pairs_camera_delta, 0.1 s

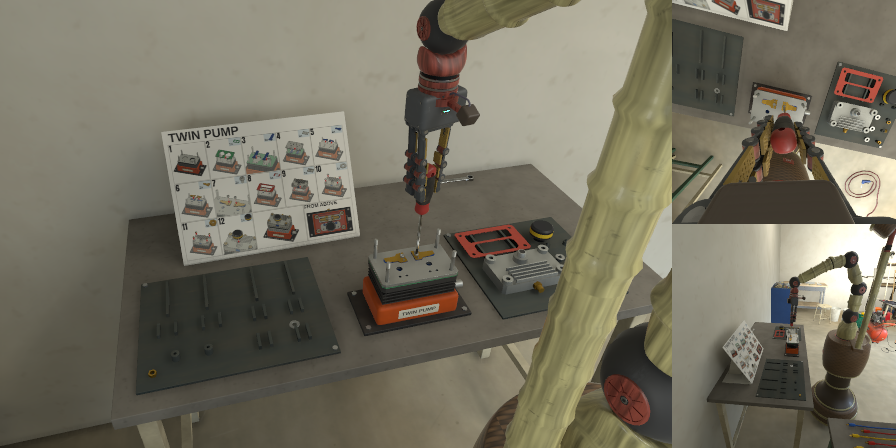R 162 -73 951, -1 81 59, 86 -29 41, 32. Base. Camera 1582, 0 -81 -59

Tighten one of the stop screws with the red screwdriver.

position x=+0 y=+0 z=+2 rotation rx=+0.4 ry=+24.1 rz=+17.8 grip=-9 | base forward=+0 left=+0 turn_left=+0.0
